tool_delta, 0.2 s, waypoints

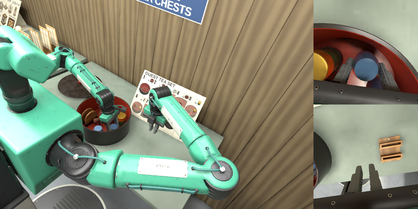R 88 701 621, -1 100 1, 82 1 -58, 15. L -115 863 743, 23 97 -11, -42 0 -91, 54. Base. Camera 929, 10 66 75, 99 -15 0

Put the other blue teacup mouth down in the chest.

R500500500500500500500 L498500504500500500488 B500500500
